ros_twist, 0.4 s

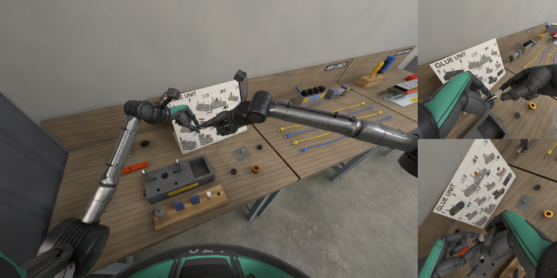R 498 -12 280, 12 87 -48, 65 -43 -62, 20, tips 15 22 124, 15 71 125, 6 43 74, -10 40 66, -21 39 60. L 505 30 265, -8 -61 -79, -99 11 2, 2, tips 15 -34 125, 16 -57 126, 6 -45 67, -10 -42 59, -22 -41 54. Base. Head -2 47. Camera 82 -3 656, 68 -2 -74, -3 -100 0

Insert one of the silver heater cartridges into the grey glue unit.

right_twist: {linear: {x: 0.001, y: 0.018, z: -0.010}, angular: {x: 0.00, y: 0.00, z: 0.00}}
right_gripper: {position: 0.020}
right_thumb: {thumb_x: 0.000, thumb_y: 0.000, thumb_z: 0.000}
right_index: {index_x: 0.000, index_y: 0.000, index_z: 0.000}
right_middle: {middle_x: 0.000, middle_y: 0.000, middle_z: 0.000}
right_ring: {ring_x: 0.000, ring_y: 0.000, ring_z: 0.000}
right_little: {little_x: 0.000, little_y: 0.000, little_z: 0.000}
left_twist: {linear: {x: 0.000, y: 0.000, z: 0.000}, angular: {x: 0.00, y: 0.00, z: 0.00}}
left_gripper: {position: 0.000}
left_thumb: {thumb_x: 0.000, thumb_y: 0.000, thumb_z: 0.000}
left_index: {index_x: 0.000, index_y: 0.000, index_z: 0.000}
left_middle: {middle_x: 0.000, middle_y: 0.000, middle_z: 0.000}
left_ring: {ring_x: 0.000, ring_y: 0.000, ring_z: 0.000}
left_little: {little_x: 0.000, little_y: 0.000, little_z: 0.000}
cmd_vel: {linear: {x: 0.000, y: 0.000}, angular: {z: 0.000}}
head: {pan: 0.00, tilt: 0.00}
